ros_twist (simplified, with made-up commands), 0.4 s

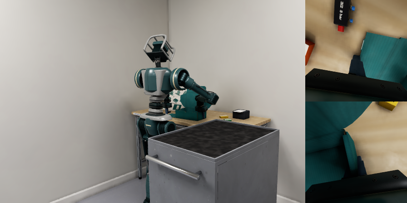R 502 -131 22, 35 2 -94, 4 -100 -1, 9. L 457 296 12, 0 1 -100, 5 -100 -1, 0. Base. Camera -1516 -1424 533, 71 69 -14, 70 -72 -3

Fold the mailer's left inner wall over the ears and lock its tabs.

right_twist: {linear: {x: 0.000, y: 0.000, z: 0.000}, angular: {x: 0.00, y: 0.00, z: 0.00}}
right_gripper: {position: 0.000}
left_twist: {linear: {x: 0.000, y: -0.008, z: 0.050}, angular: {x: -0.07, y: 0.00, z: -0.01}}
left_gripper: {position: 0.001}
cmd_vel: {linear: {x: 0.000, y: 0.000}, angular: {z: 0.000}}
